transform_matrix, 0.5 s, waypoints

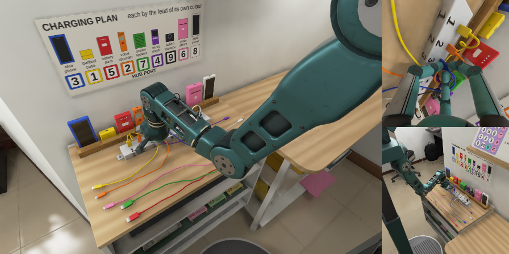R 554 102 63, 67 0 -74, 74 0 67, 14, tips 0 -14 153, 14 8 153, -13 8 153. Base. Camera 10 283 592, 61 -42 -67, -55 -83 1
matrix: -0.003 0.742 0.671 0.554 1.000 0.002 0.003 0.102 0.001 0.671 -0.742 0.063; gripper: 0.014; thumb: 0.000 -0.014 0.153; index: 0.014 0.008 0.153; middle: -0.013 0.008 0.153
base: 0.000 0.000 0.000

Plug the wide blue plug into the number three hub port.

matrix: -0.003 0.742 0.671 0.555 1.000 0.002 0.003 0.102 0.001 0.671 -0.742 0.052; gripper: 0.012; thumb: 0.000 -0.015 0.153; index: 0.013 0.007 0.152; middle: -0.012 0.008 0.152
